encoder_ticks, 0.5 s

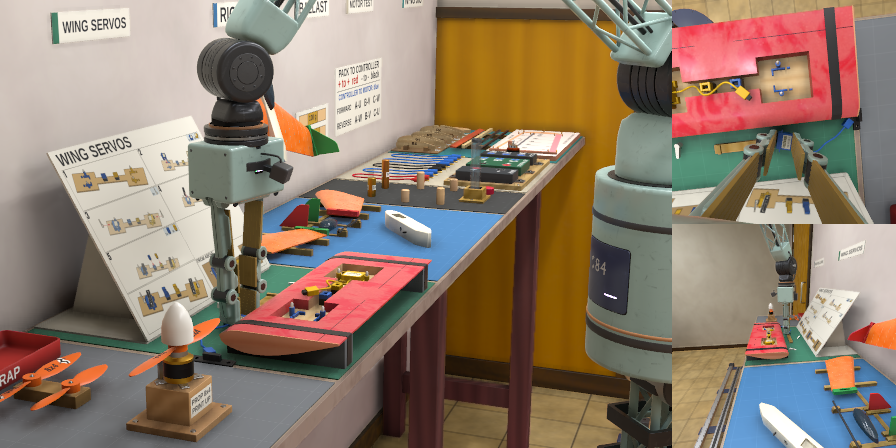R joints -9 48 97 0 35 -117, 837 134 33, 0 0 -100, 81 59 0, 30. Torso joints 161. Base. Camera 1166 1566 504, -31 -92 -23, -95 31 0
1940,2591,3153,2045,2449,722,30,161,0,0,2048

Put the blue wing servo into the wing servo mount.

1938,2543,3156,2045,2491,939,27,161,0,0,2048
